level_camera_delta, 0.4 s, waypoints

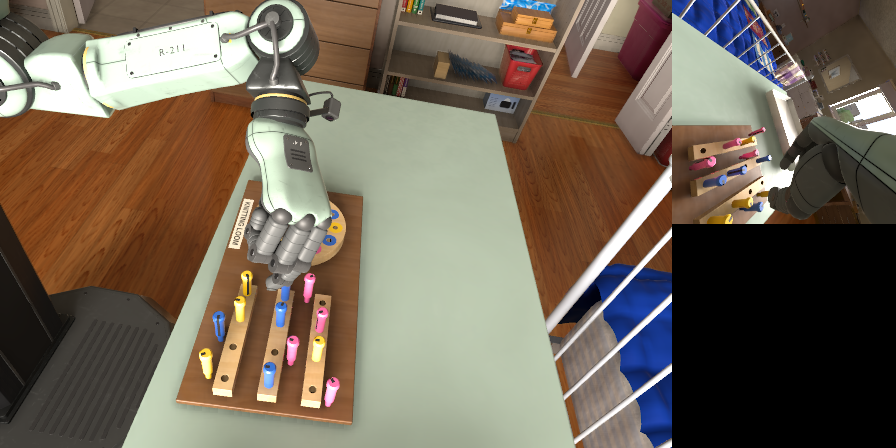R -28 432 357, -32 90 -29, 49 -10 -86, 18, tips 20 30 148, 20 80 150, 8 53 89, -13 48 80. Camera 582, 9 70 71, 99 -13 0

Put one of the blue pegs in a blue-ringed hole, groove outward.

R517550548493495520482t502522494i503480494m500500497r499500497
